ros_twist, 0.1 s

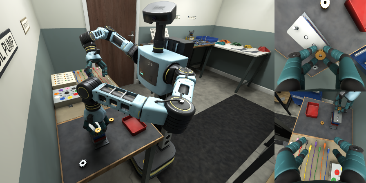R 406 -111 210, -1 58 -82, 97 19 12, 69, tips 19 -43 131, 19 43 131, -19 43 131, -19 -43 131. L 507 176 84, 0 0 -100, -77 63 0, 14, tips 19 15 131, 19 -15 131, -19 -15 131, -19 15 131. Base. Camera 570 584 546, -45 -71 -54, -86 51 5

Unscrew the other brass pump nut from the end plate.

right_twist: {linear: {x: 0.000, y: 0.000, z: 0.000}, angular: {x: 0.00, y: 0.00, z: 0.00}}
right_gripper: {position: 0.070}
right_thumb: {thumb_x: 0.000, thumb_y: 0.000, thumb_z: 0.000}
right_index: {index_x: 0.000, index_y: 0.000, index_z: 0.000}
right_middle: {middle_x: 0.000, middle_y: 0.000, middle_z: 0.000}
right_ring: {ring_x: 0.000, ring_y: 0.000, ring_z: 0.000}
left_twist: {linear: {x: 0.000, y: 0.000, z: 0.000}, angular: {x: 0.00, y: 0.00, z: 0.00}}
left_gripper: {position: 0.014}
left_thumb: {thumb_x: 0.000, thumb_y: 0.000, thumb_z: 0.000}
left_index: {index_x: 0.000, index_y: 0.000, index_z: 0.000}
left_middle: {middle_x: 0.000, middle_y: 0.000, middle_z: 0.000}
left_ring: {ring_x: 0.000, ring_y: 0.000, ring_z: 0.000}
cmd_vel: {linear: {x: 0.000, y: 0.000}, angular: {z: 0.00}}
